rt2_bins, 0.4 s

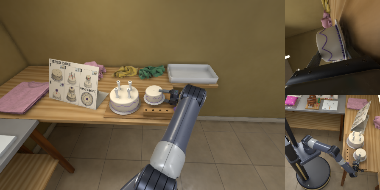R 457 -453 68, 86 50 -8, -6 -6 -100, 75. Base. Camera 5 97 693, 57 -48 -66, -64 -77 0

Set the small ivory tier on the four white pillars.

0 128 129 157 131 126 128 115 128 128 128
